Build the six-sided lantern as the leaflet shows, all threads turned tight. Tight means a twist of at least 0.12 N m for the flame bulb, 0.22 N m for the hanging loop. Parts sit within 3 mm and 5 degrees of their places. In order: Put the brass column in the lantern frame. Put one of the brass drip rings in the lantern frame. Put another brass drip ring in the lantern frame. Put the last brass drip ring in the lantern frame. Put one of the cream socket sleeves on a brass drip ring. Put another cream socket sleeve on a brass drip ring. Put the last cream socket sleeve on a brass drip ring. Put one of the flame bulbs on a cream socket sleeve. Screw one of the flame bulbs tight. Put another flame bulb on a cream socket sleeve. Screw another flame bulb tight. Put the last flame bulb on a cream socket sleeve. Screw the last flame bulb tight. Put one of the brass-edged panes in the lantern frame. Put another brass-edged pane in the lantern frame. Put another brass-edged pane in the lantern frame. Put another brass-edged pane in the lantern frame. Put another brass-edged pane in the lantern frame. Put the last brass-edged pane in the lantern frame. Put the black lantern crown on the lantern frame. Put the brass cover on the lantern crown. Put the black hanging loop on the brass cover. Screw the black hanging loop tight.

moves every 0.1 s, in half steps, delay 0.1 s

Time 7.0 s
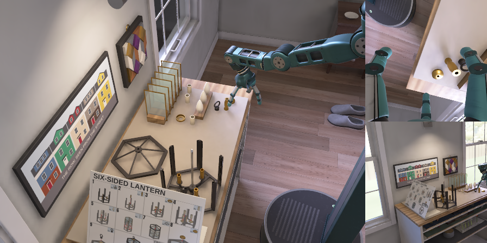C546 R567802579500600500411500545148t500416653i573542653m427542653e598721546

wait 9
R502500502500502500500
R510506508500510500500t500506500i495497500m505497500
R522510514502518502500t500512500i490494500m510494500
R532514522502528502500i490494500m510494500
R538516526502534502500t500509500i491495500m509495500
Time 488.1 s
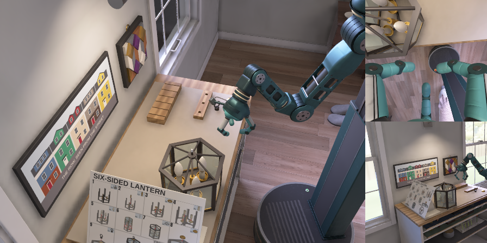C546 R545756480497600497579504561048t500465642i527516636m473516636e608745498

Rt500507497i493496497m507496497 B499500485
Rt500501499i501500500m499500500 B497500470
Rt500500498 B493500456
R506496504 B490500445
Rm498501501 B489501436
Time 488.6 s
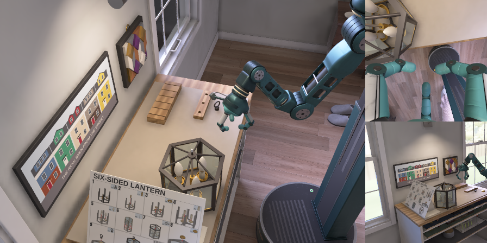C546 R544757492498600497585503552046t500468638i527515636m473515636e610745504

R504498502t500500499 B488501430
R498500502 B488501427
R496502500 B488501428
B488501431
B489501437
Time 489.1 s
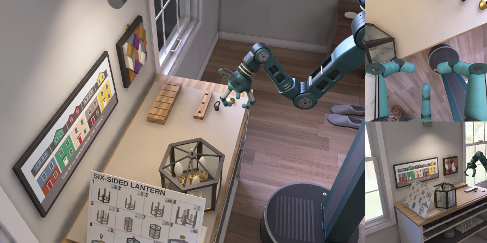C546 R552757524497600498596504528048t500468637i528516636m472516636e619745518

B491501446
B493500457
R498500498 B495500470
R496502496 B498500485
R496502496 B504500493
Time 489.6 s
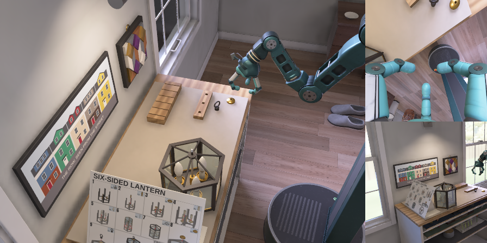C546 R562757542496600498599504512048t500468637i528516636m472516636e625745525

B515500490
B529500479
B542499469
B551498461
R492504508 B558498457
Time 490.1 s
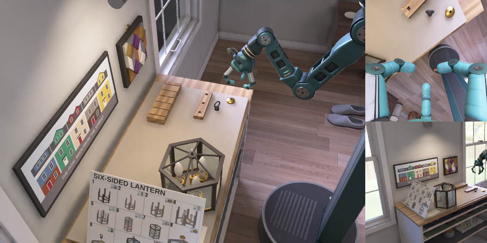C546 R553756555496600499600504505048t500468637i528516636m472516636e612745536

R498502506 B561498456
B560498457
B554498460
B545498467
B533499476
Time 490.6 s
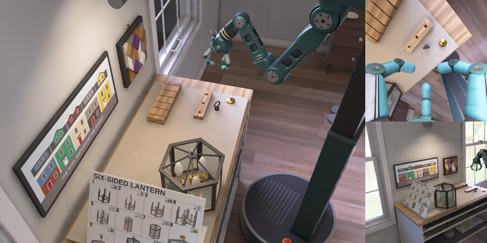C546 R535757590496600499599504489048t500468637i528516636m472516636e592745561

R504496496 B519499487
R504496492
hold
hold
hold
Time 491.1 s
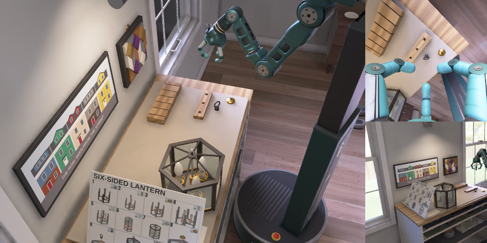C546 R532757598496600499599504485048t500468637i528516636m472516636e589745565

hold
hold
hold
R502498498
hold
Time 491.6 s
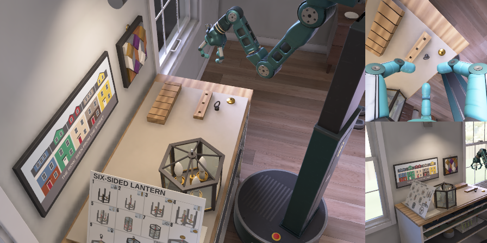C546 R532757598496600499599504486048t500468637i528516636m472516636e589745565

hold
R510524500500502500500
R520552502500504500500
R534576500500506498500
R542588496500506498500
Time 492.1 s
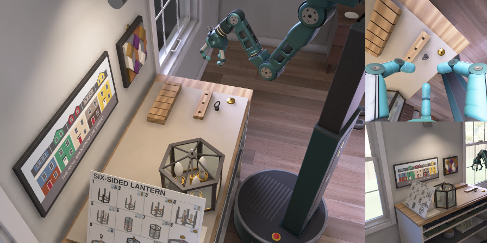C546 R535764598496600499599504484048t500468637i528516636m472516636e596748560

R548594496500508500500
R548596496500508500500
R546596498502508498500
R544596498502508496500
R542596498500508496500
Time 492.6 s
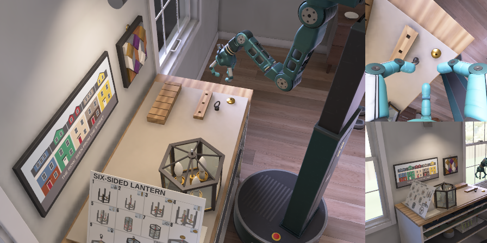C546 R549792597499600500597501476048t500468637i528516636m472516636e611752547

R538590498500508498500
R530578498
R520562500502504500500
R508546500
R502534500
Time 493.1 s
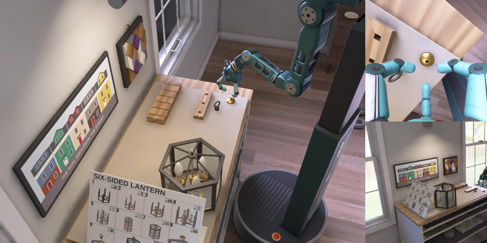C546 R555811596500600500596500471048t500468637i528516636m472516636e617752542

R500518500
R500504500500500500500
hold
hold
R500524502
R500548502
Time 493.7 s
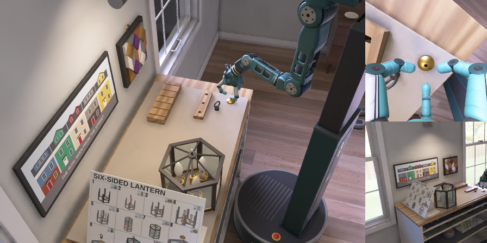C546 R556814596500600500596500471048t500468637i528516636m472516636e616752542

R498546502
R498534502500500500500
R500526500
R502520500
R500510500
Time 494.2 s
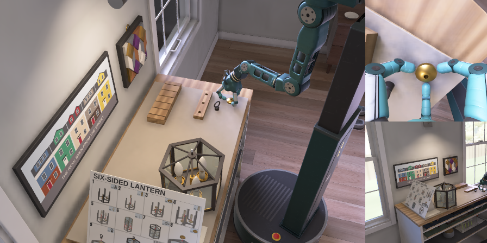C546 R556825597500600500596500471048t500468637i528516636m472516636e615752544

R500504500
hold
Ri500500501
Rt500502501i498499501m502499501
Rt500504500i496498500m504498500
hold
Rt500506500i496498500m504498500
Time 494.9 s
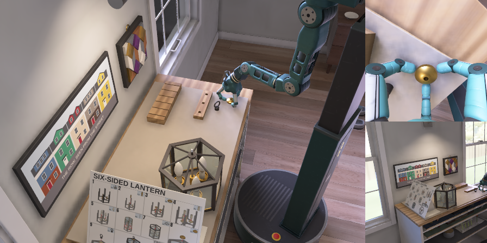C546 R555825597500600500596500471043t500470636i526515636m474515636e615752544

Ri496498500m504498500
Rt500499500i500500501m501500500
Rt500501498i497498498m503498498
Rt500503498i494497497m506496497
R502500498t500505497i492496496m508496496
R502476500t500505498
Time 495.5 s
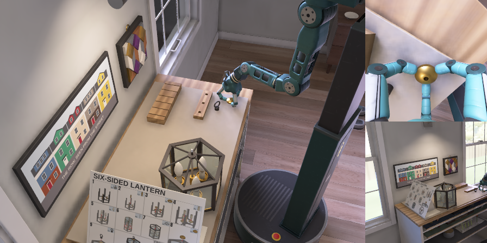C546 R555826597500600500596500471039t500473636i524514635m476514636e615752543

R498446498
R488424490500494500500
R476414474500486498500
R460424454500476496500
R444440438500468496500
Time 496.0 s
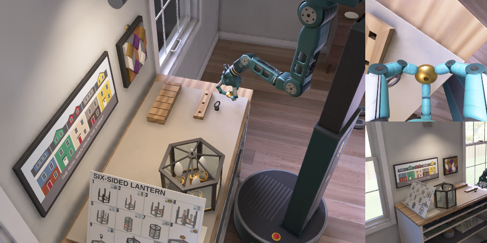C546 R551807591501600501598499481038t500473635i524514635m476514635e616752543

R436452426498464498500
R436456422496464500500
R443462418496466500500
R445464414496464500500
R447464412496464500500
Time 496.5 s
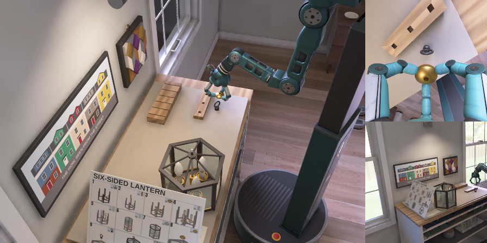C546 R535796572502600500599498511038t500473635i524514635m476514635e608752546

R447464410496464500500
R451464410496466502500
R455464410498466502500
R457464408498466500500
R461462408498466500500
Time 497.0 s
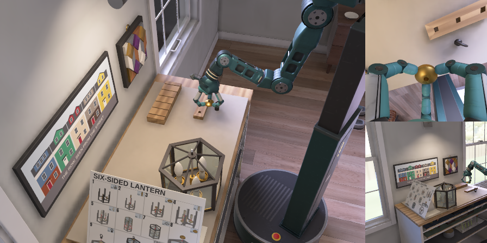C546 R521787548502600499590499543038t500473635i524514635m476514635e596750545

R463460406498468500500
R465460406498468500500
R469460404498468500500
R471458404498468500500
R473456404498468500500
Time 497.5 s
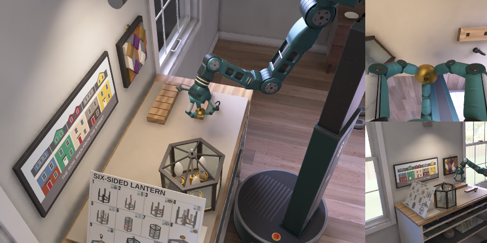C546 R510775520503600499571498570038t500473635i524514635m476514635e581745538

R477456404500468500500
R481456404500468500500
R481454404500468500500
R483452404500470500500
R487450404500470500500
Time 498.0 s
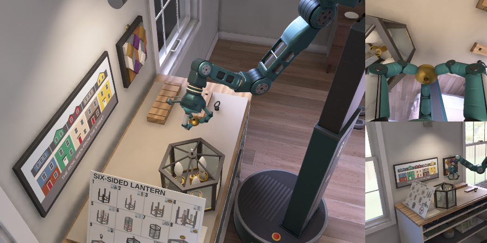C546 R504764496503600501549498587038t500473635i524514635m476514635e567735526

R491448406498472502500
R495446406498472502500
R499446408498472502500
R501448410498474502500
R502458424498478502500
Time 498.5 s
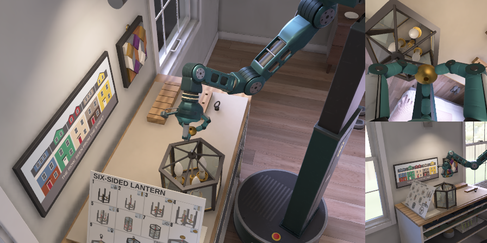C546 R502750471502600501524498597038t500473635i524514635m476514635e557721511

R504468442498484502500
R506482458498488502500
R504492470498492502500
R502500486
R500500496498498500500
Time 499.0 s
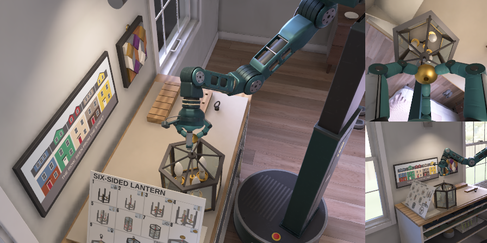C546 R503744457500600501512499599038t500473635i524514635m476514635e556715505

hold
hold
R500524502
R500548502
R500550502
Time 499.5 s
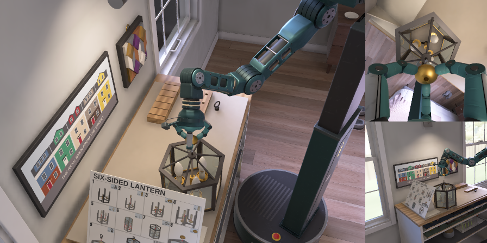C546 R503748457501600500512500599038t500473635i524514635m476514635e557717506

R500538500
R500528500
R500520500500500502500
R502514500
R502510500
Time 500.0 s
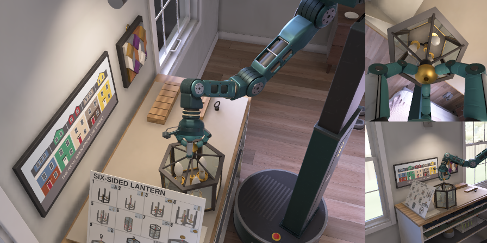C546 R503756457500600500512500599038t500473635i524514635m476514635e559720507

hold
hold
hold
R500512502
R500524502498500500500
